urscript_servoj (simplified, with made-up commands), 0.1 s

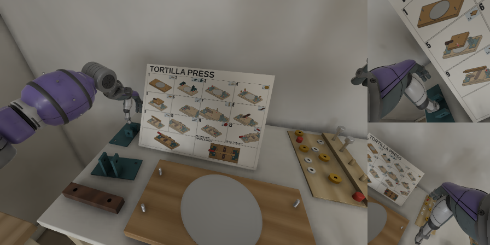R joints 125 52 -50 120 -98 112 -120, 444 -194 346, 0 0 -100, 100 0 0, 96, tips 15 -12 123, 21 106 124, 4 106 125, -13 107 122. L joints 95 51 -59 73 61 -62 20, 661 351 80, 0 0 -100, -100 -2 0, 66, tips 15 -6 124, 23 -87 126, 6 -88 125, -10 -40 66. Torso joints 411. Base. Camera 178 22 447, 78 20 -59, 25 -97 0
right: servoj([2.1829, 0.9095, -0.8650, 2.0861, -1.7160, 1.9606, -2.1025])
right: rq_move(0)
right: set_thumb([0.015, -0.012, 0.123])
right: set_index([0.021, 0.106, 0.124])
right: set_middle([0.004, 0.106, 0.125])
right: set_ring([-0.013, 0.107, 0.122])
left: servoj([1.6625, 0.8938, -1.0374, 1.2693, 1.0648, -1.0873, 0.3449])
left: rq_move(79)
left: set_thumb([0.015, -0.006, 0.124])
left: set_index([0.023, -0.087, 0.126])
left: set_middle([0.006, -0.088, 0.125])
left: set_ring([-0.010, -0.040, 0.066])
set_torso([0.411])
set_base([0.000, 0.000, 0.0000])

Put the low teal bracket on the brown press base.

right: servoj([2.1839, 0.9088, -0.8648, 2.0872, -1.7153, 1.9615, -2.1010])
left: servoj([1.6498, 0.9191, -1.0323, 1.3049, 1.0725, -1.0872, 0.3468])
left: rq_move(78)
left: set_ring([-0.010, -0.041, 0.066])
